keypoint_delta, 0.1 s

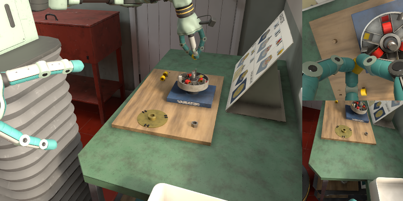R -182 208 362, 48 45 75, 78 18 -60, 142, tips 0 -82 147, 71 41 147, -71 41 147. L 155 340 878, 30 95 6, -9 9 -99, 7, tips 0 14 146, 5 -3 142, -12 -8 146. Base. Camera 1323, -1 52 85, 100 3 0

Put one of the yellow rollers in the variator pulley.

R499500499501500500501500500 L523519454484503533472503518t500490495i497501499m510513492 B500500500
